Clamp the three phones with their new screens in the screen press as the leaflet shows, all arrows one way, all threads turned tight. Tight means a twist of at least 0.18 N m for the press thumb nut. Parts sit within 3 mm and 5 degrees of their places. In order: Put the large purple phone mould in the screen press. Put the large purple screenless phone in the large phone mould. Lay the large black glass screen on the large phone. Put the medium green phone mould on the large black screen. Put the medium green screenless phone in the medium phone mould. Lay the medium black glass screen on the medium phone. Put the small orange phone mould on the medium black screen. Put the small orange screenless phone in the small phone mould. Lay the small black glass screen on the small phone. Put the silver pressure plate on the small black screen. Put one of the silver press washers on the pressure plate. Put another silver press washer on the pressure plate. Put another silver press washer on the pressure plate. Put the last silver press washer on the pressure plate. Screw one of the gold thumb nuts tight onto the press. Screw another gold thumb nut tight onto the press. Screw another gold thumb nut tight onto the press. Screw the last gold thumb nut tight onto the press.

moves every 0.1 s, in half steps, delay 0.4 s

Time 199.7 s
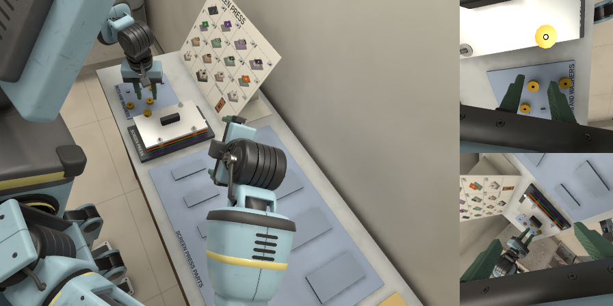C557 R507635345478573565480562424110e502621238 L449680419500600500401500484037e384621462

L498504515500462500500
L497508518500462500500
L496510517500464500500
L499512514500468500500
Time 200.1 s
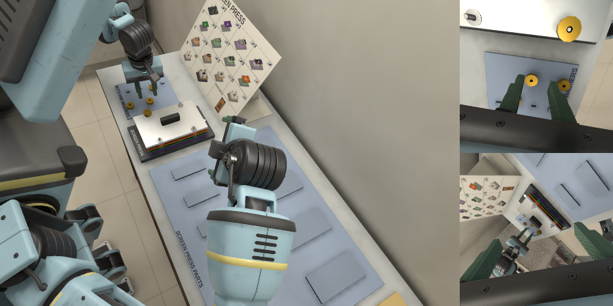C557 R507635345478573565479562424110e502621238 L448681423500600500408500461037e383621462

L499518511500474500500
L499518508500480500500
L500512506500488500500
L500506503500494500500
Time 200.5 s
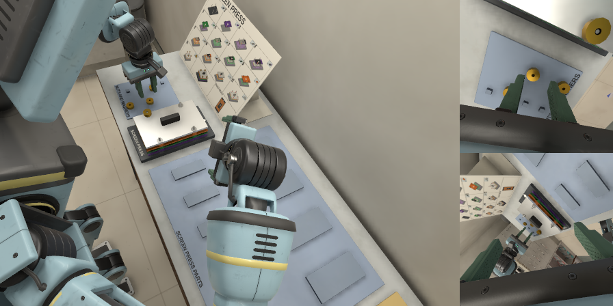C557 R507635345478573565480562424110e502621238 L448683426500600500422500437037e381622463

hold
hold
hold
L500506500
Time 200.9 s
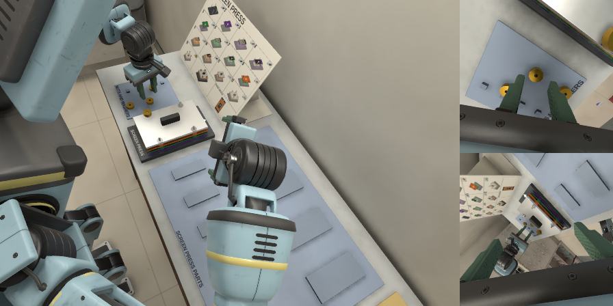C557 R507635345478573565480562424110e502621238 L448686428500600500431500427037e380624463

L500516500
L498530501
L498538501e498512501
L500536500500498500500e504510499
L502526499
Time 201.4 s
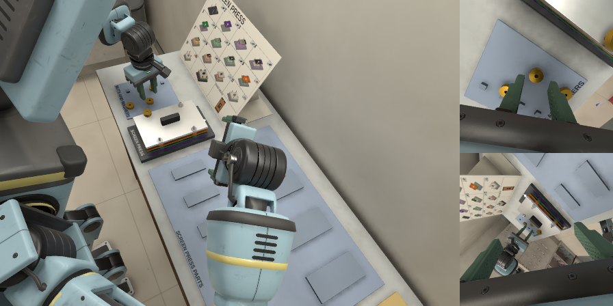C557 R507635344479573565480562424110e502621238 L448688428500600500431500427037e380625464

L500518500
L500508500
L500504500
hold
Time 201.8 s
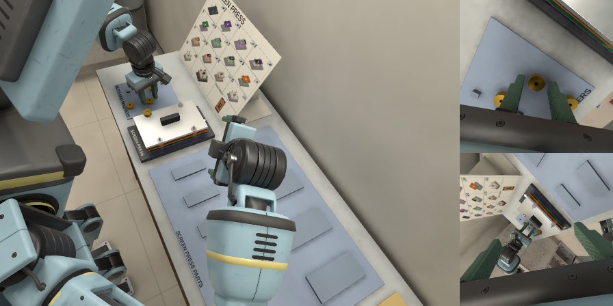C557 R507635345478573565480562424110e502621238 L448695428500600500432500427037e380627463

hold
L500500500500500500494
hold
hold
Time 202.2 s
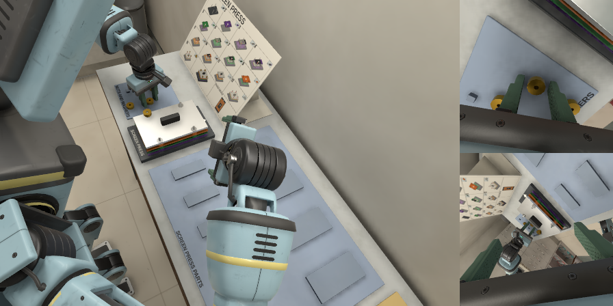C557 R506635345478573565480562424110e502621238 L448696428500600500432500427037e380628463

L500498500500500500494
hold
L500500500500500500494
hold
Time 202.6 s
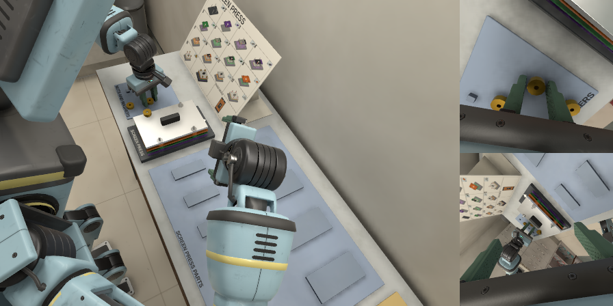C557 R507635345479573565480562424110e502621238 L448696428500600500432500427031e380628463

L500500500
hold
L500500500500500500494
hold
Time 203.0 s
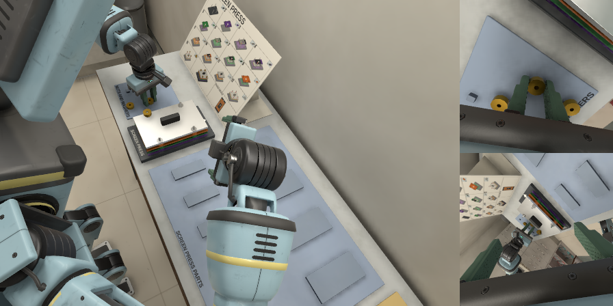C557 R507635345478573565480562424110e502621238 L448696428500600500432500427023e380628463

hold
L500488500
L502476499
L506460495500494500500
L511452491500488500500
L518454484500480500500
L523464480500474500500
L527472473500468500500e533476487
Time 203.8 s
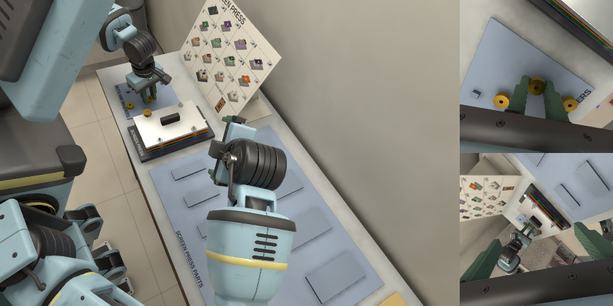C557 R507635345478573565480562424110e502621238 L448693428500600500432500426023e380627463

L532478469500464500500
L535482470500462500500
L535484470499462498500
L535484470499462498500
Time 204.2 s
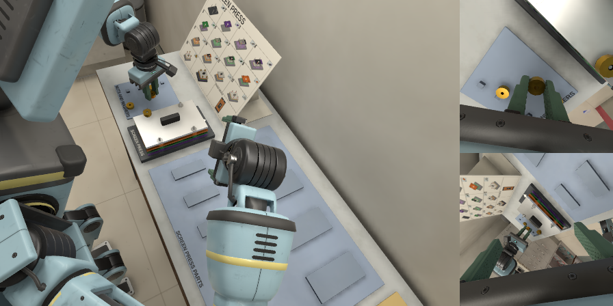C557 R507635345478573565480562424110e502621238 L452684424500600500445500416023e384623462

L533484468500462500500
L533482468500462500500
L535482470500460500500
L535482470500460500500
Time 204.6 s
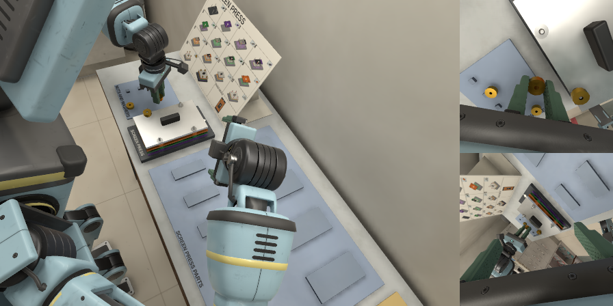C557 R507635345479573565480562424110e502621238 L460679417500600500475500403023e395619457

L535484470499462498500e537484475
L535484470499462498500e534484472
L532484469500462500500e532484472
L533484468500462500500
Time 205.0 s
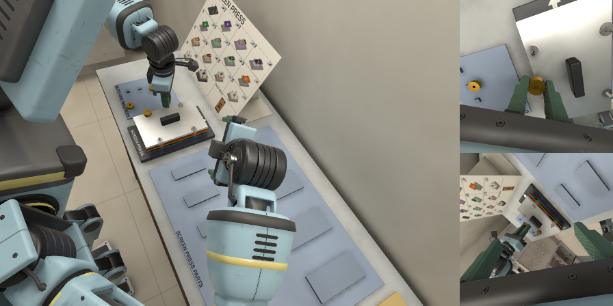C557 R507635345479573565480562424110e502621238 L467676410500600500504500400023e403617452

L535482470500462500500
L535480470499462498500
L533484471499462498500
L532484469500462500500
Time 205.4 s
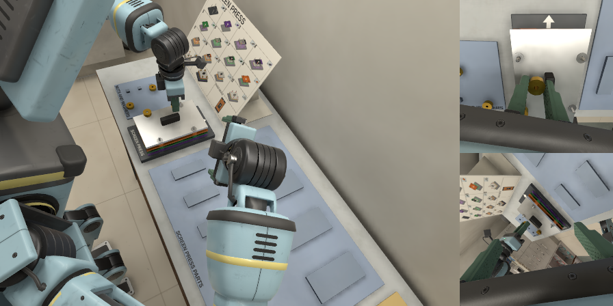C557 R507635345478573565480562424110e502621238 L474673404500600500529500404023e409614448

L532486469500462500500
L530496474500468500500
L524508479500474500500
L517524485500480500500e514502482
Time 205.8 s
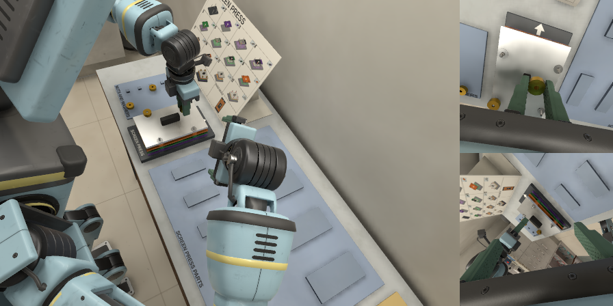C557 R506635345479573565480562424110e502621238 L482668397500600500558500418023e417612439

L511534491502486499500
L506532495
L503524497
L500514500
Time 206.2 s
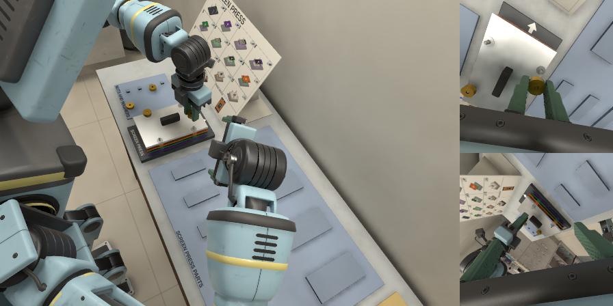C557 R507635345479573565480562424110e502621238 L487669392500600500572500431023e421612434

hold
hold
L500502500
L501506502498500501500
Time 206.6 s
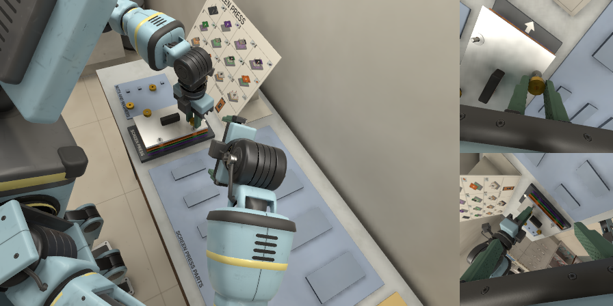C557 R507635345479573565480562424110e503621238 L488675391500600501575500434023e423614433

L501508502
L498506501
hold
L500500500
hold
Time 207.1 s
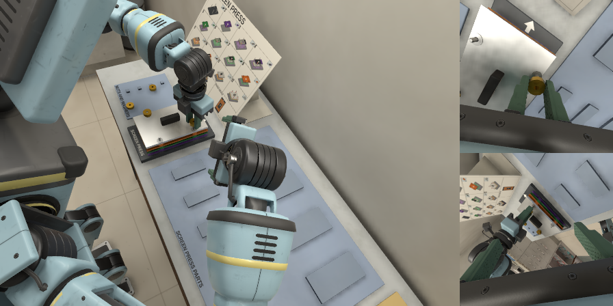C557 R507635345478573565480562424110e503622238 L488676392500600500575500434023e423615433

hold
L500502500
L501504502
L501508502
L500510500
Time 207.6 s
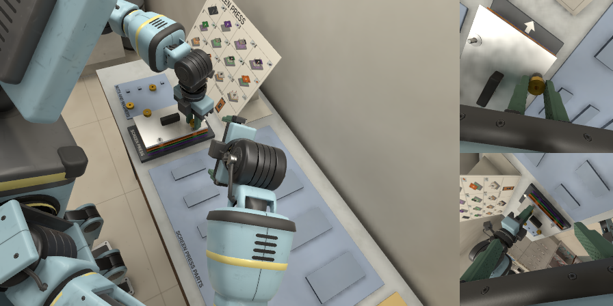C557 R507635345478573565480562424110e503621238 L488677392500600500575500434023e423615433

L500514500
L500514500
L500510500
L501506502
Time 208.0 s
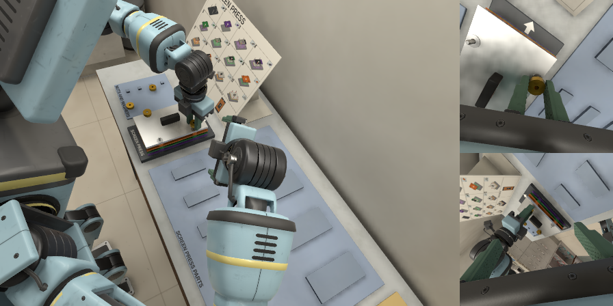C557 R507635345478573565480562424110e503621238 L488678392500600500575500434023e423616433

L501504502
L501504502500506500500
L501504502500544500500
L501504502500584500500e498504501
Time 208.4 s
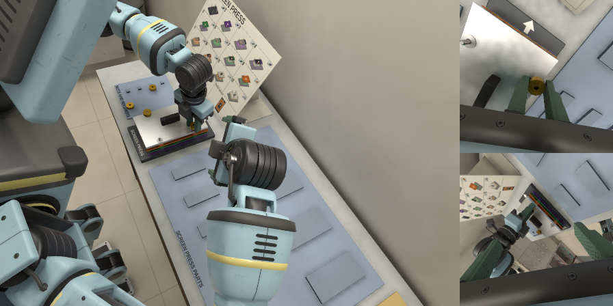C557 R506635344479573565480562424110e503621238 L488680392500600500575500434023e424617433

L501504502502604499500
L501504502502608499500
L501504502500608500500
L501504502500608500500e501508502
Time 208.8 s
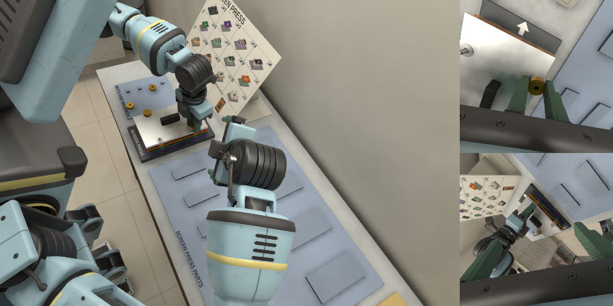C557 R506635344478573565480562424110e503621238 L488680392500600500559500419023e424618433

L501504502500610500500
L501504502502610499500
L501504502502608499500e498504501
L501504502503608500500
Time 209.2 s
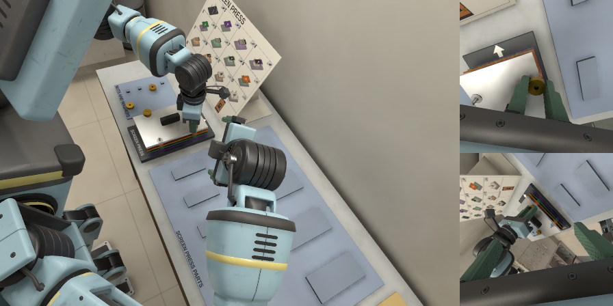C557 R506635344479573565480562424110e502620238 L488680392500600500484500401023e424620434

L501504502503608500500
L501504502500608500500
L501504502500608500500e498502501
L501504502502608499500
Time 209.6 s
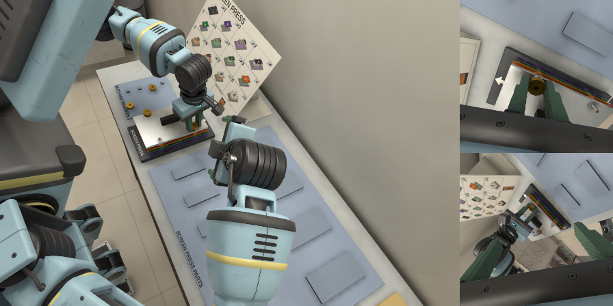C557 R506634345479573565480562424110e502621238 L488680392500600500418500443023e423621434

L501502502502608499500
L501502502500608500500
L501502502500608500500e501506502
L501502502502608499500
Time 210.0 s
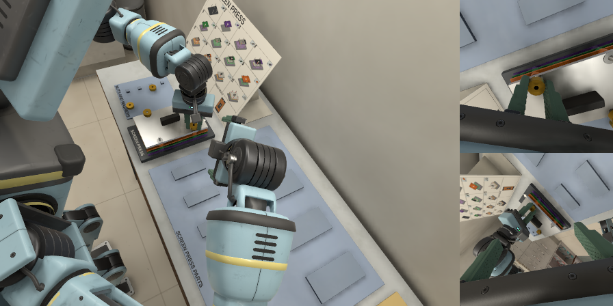C557 R506634344479573565480562424110e502620238 L488680392500600500404500529023e424622434

L501502502502608499500e497500503
L501502502500608500500
L501502502500608500500
L501502502502600499500e497502503
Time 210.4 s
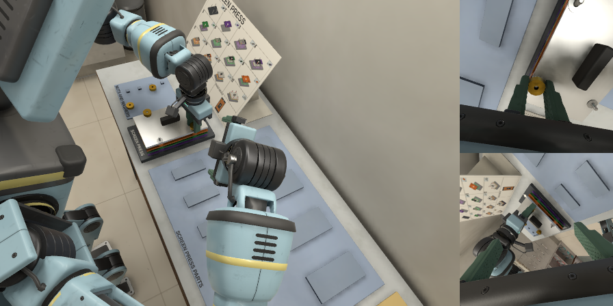C557 R506635344478573565479562424110e502621238 L488680392500600500445500583023e424624434

L501502502500564500500
hold
hold
hold
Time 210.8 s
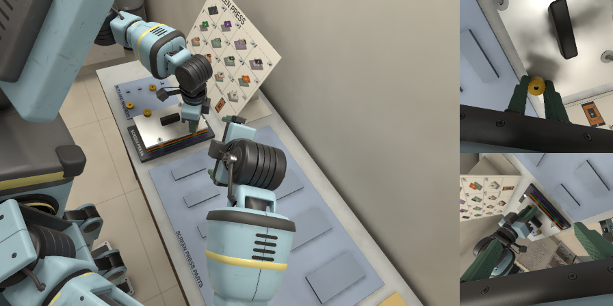C557 R506635344479573565480562424110e502621238 L488680392500600500529500596023e424625434

L501502502500500500510
L501502502500500500509
hold
hold
L499500498500474500500
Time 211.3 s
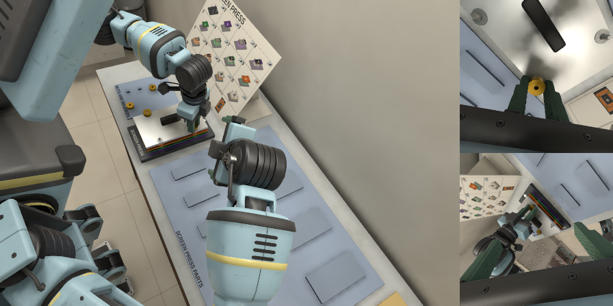C557 R506635344479573565480562424110e502621238 L488680392500600500539500592023e424625434

L499500498500430500500
L500500500500398500500e498494501
L500500500500388500500
L500500500500388500500
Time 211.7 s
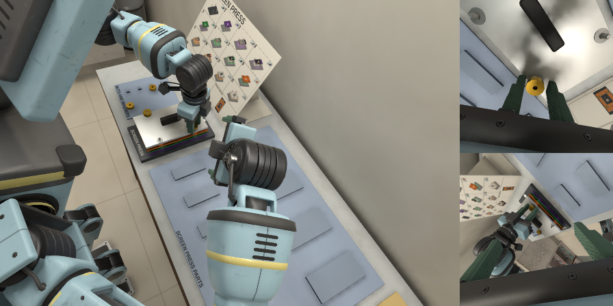C557 R507635345478573565480562424110e502621238 L488681392500600500539500592032e424625434

L500498500500386500500e500496500
L500500500500386500500
L500500500500388500500e497488500
L500500500500388500500
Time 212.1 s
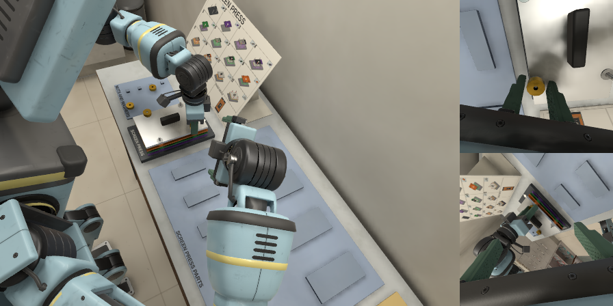C557 R507635345478573565479562424110e502621238 L488681392500600500466500594032e424624434

L500500500500388500500
L500504500500386500500e500498500
L500498500500386500500
L500498500500388500500e499490498
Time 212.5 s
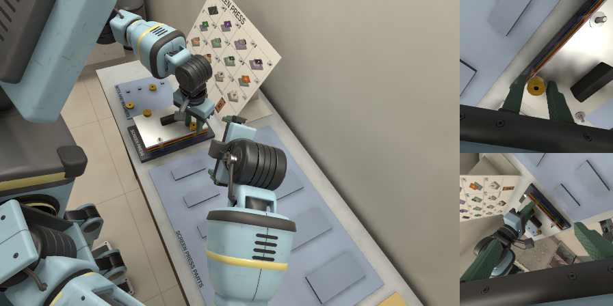C557 R507634345478573565480562424110e502621238 L488681392500600500412500547032e424623434

L500498500499388498500
L500500500499388498500
L500504500498386501500e502496499
L502500499498386501500
